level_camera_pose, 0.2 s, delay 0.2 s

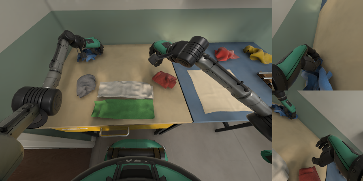R 90 305 376, -11 94 33, -28 -34 90, 42, tips 14 18 124, 21 75 125, 4 75 125, -13 76 122, -28 77 109. L -265 411 579, -8 92 39, -81 17 -56, 0, tips 16 -45 121, 21 -58 125, 4 -57 124, -13 -52 122, -28 -54 109. Base. Head 0 46. Camera 1208, 0 85 53, 100 0 0
R522576344489594533472466590042t500500500i500500500m500500500r500500500l500500500 L434603395492592539419517444000t500500500i500500500m500500500r500500500l500500500 B500500500 E500500

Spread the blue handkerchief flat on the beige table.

R522576344489594533472466590041r500499500 L436598394495592538423521440000t502479489i499518493m500507497
